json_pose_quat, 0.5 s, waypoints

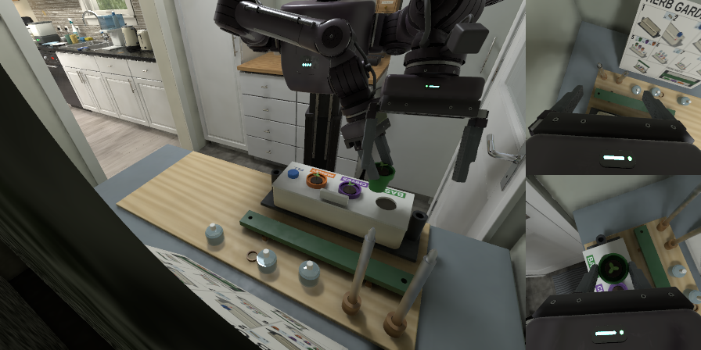R 528 213 206, 22 46 -86, 90 -43 0, 55. L 697 231 326, 45 0 -89, 1 -100 0, 110. Base. Camera 1050 148 549, -74 -31 -60, -34 94 -6
{"right": {"position": [0.528, 0.213, 0.206], "rotation": [0.142, -0.815, -0.514, -0.225], "gripper": 0.055}, "left": {"position": [0.697, 0.231, 0.326], "rotation": [0.001, -0.973, -0.004, -0.232], "gripper": 0.110}, "base": [0.000, 0.000, 0.000]}

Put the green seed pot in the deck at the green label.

{"right": {"position": [0.524, 0.245, 0.170], "rotation": [0.149, -0.797, -0.543, -0.219], "gripper": 0.054}}
